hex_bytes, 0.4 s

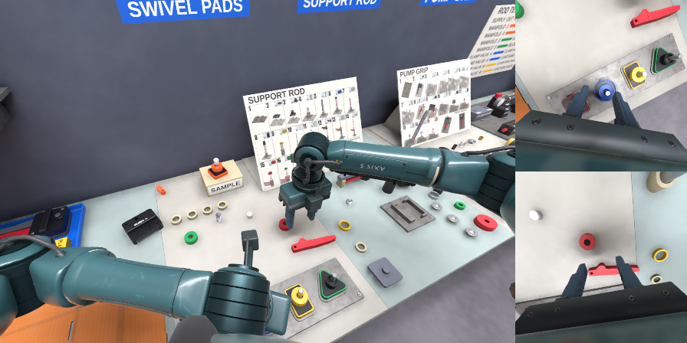R 109 476 373, 1 100 -1, 92 0 40, 52. L -2 459 165, 9 94 32, 96 0 -27, 44. Base. Camera 540, 0 65 76, 100 0 0

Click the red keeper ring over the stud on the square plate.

9687428A27F480280285D71F3BF6C183F6F86FB990800800800
